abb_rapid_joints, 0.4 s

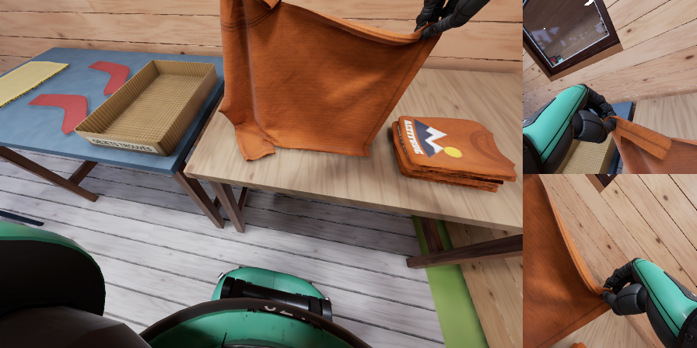R joints 118 68 -87 120 61 -55 38, 581 -192 1093, 47 -1 -89, 83 37 43, 0, tips 18 46 122, 22 60 126, 4 56 124, -12 53 122, -27 55 109. L joints -23 140 61 110 69 -76 100, 586 154 1178, 48 0 -88, -78 -45 -43, 0, tips 15 -46 121, 20 -59 125, 4 -56 125, -12 -53 121, -28 -55 109. Torso joints 189. Base. Head 11 46. Camera 160 16 1221, 53 14 -84, 20 -98 -4
T_ROB_R: MoveAbsJ [118.3,68.0,-87.3,119.6,61.0,-55.2,37.9], vmax, fine, tool0;
T_ROB_R: g_MoveTo 0.0;
T_ROB_R: Set_thumb [17.6,46.5,122.0];
T_ROB_R: Set_index [22.0,60.1,125.9];
T_ROB_R: Set_middle [4.0,56.0,123.8];
T_ROB_R: Set_ring [-12.3,53.2,121.6];
T_ROB_R: Set_little [-27.1,54.6,109.2];
T_ROB_L: MoveAbsJ [-22.5,140.3,60.6,109.8,68.6,-76.0,99.5], vmax, fine, tool0;
T_ROB_L: g_MoveTo 0.0;
T_ROB_L: Set_thumb [14.9,-45.6,121.4];
T_ROB_L: Set_index [19.5,-59.3,125.2];
T_ROB_L: Set_middle [3.9,-56.4,124.8];
T_ROB_L: Set_ring [-12.4,-52.9,121.4];
T_ROB_L: Set_little [-27.9,-54.8,109.3];
Set_torso [188.9];
Set_base [0.0,0.0,0.0];
Set_head [11.5,45.9];

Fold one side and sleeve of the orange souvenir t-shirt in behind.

T_ROB_R: MoveAbsJ [116.2,67.3,-88.2,118.6,58.1,-53.0,38.9], vmax, fine, tool0;
T_ROB_R: Set_thumb [18.8,70.0,109.2];
T_ROB_R: Set_index [20.1,41.8,118.1];
T_ROB_R: Set_middle [4.5,50.3,121.1];
T_ROB_R: Set_ring [-12.3,54.0,121.6];
T_ROB_R: Set_little [-27.0,54.5,109.2];
T_ROB_L: MoveAbsJ [-24.4,140.9,59.4,109.3,66.4,-74.5,101.1], vmax, fine, tool0;
T_ROB_L: Set_thumb [19.4,-68.2,109.5];
T_ROB_L: Set_index [20.2,-42.4,118.8];
T_ROB_L: Set_middle [4.3,-49.1,121.3];
T_ROB_L: Set_ring [-12.4,-53.3,121.4];
T_ROB_L: Set_little [-27.8,-55.3,109.4];
Set_base [0.0,0.1,0.0];
